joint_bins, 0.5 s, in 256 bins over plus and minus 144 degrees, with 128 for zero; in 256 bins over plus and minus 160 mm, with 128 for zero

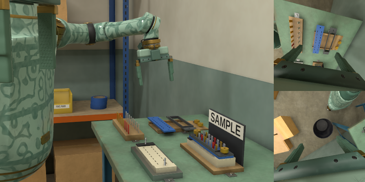R joints 19 136 -15 106 162 -94 29, 340 -482 337, 0 0 -100, 0 100 0, 110. L joints 71 84 -57 114 123 -108 -5, 418 425 183, 14 -4 -99, 93 36 12, 110. Torso joints 322. Base. Camera 528 -878 384, -14 97 -18, 99 14 1

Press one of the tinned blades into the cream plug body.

128 128 128 128 128 128 128 255 128 131 127 127 135 121 130 255 128 128 128 128
